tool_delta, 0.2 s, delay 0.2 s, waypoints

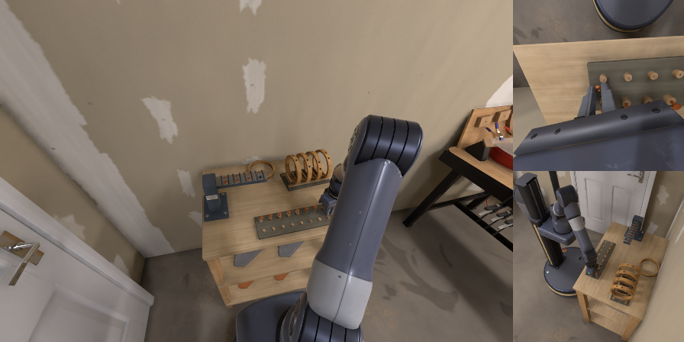R 307 687 480, 0 100 1, -90 1 -43, 13. Base. Head -10 43. Camera 711, 0 68 73, 100 0 0

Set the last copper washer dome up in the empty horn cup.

R500500470500501500488 B500500500 E498500
